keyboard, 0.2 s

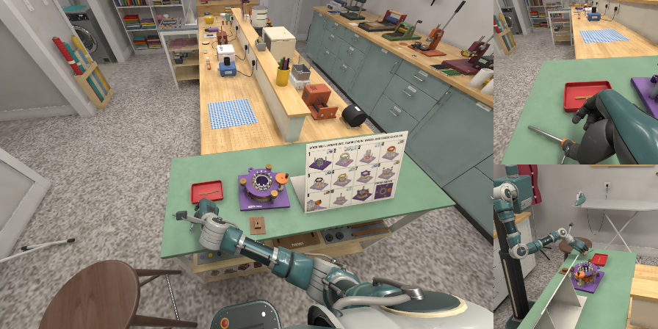R -202 672 311, -60 79 10, 17 0 99, 17, tips 15 24 124, 16 69 125, 6 43 74, -10 40 67, -21 39 59. Base. Head -10 50. Camera 730, 0 77 64, 100 0 0

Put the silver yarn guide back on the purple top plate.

> a5 f11 s1 e2
